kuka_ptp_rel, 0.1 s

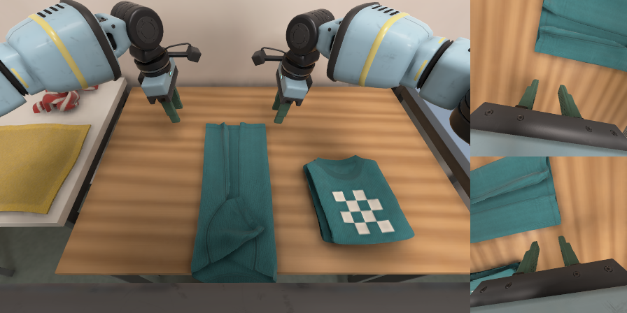R joints 114 19 -97 61 99 -77 -48, 631 -114 93, 0 15 -99, 100 -1 0, 39. L joints 112 25 -88 68 92 -83 -47, 618 148 110, 0 -13 -99, -100 0 0, 40. Torso joints 415. Base. Head 0 54. Camera 182 -1 512, 59 0 -81, 0 -100 0

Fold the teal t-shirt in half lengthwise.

R: PTP_REL {A1 -0.63, A2 -0.83, A3 0.00, A4 -0.96, A5 -0.31, A6 0.40, A7 -0.13}
L: PTP_REL {A1 -0.65, A2 -1.51, A3 -0.11, A4 -1.49, A5 -0.44, A6 0.60, A7 -0.02}
